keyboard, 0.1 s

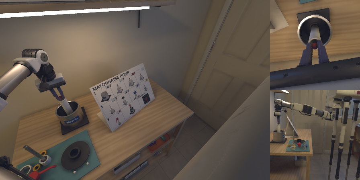R -407 416 433, 0 100 0, -80 0 -60, 15. Base. Camera 640, 0 65 76, 100 0 0

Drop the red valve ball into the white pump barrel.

> x4
